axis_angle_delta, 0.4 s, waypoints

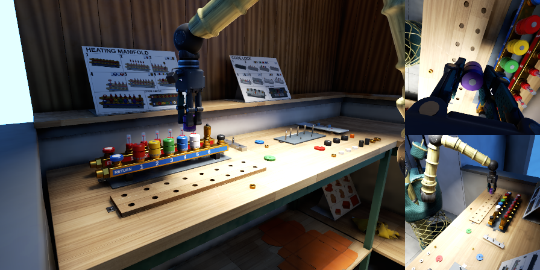R 639 -444 1086, 0 1 -100, 62 -79 -1, 37. Base. Camera 555 281 1218, 6 -97 -25, -100 -6 0

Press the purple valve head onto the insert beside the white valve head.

position: -3.8 -14.0 -0.9; rotation: -0.97 0.23 0.09 0.4; gripper: 0.1
base: 0.0 0.0 0.0
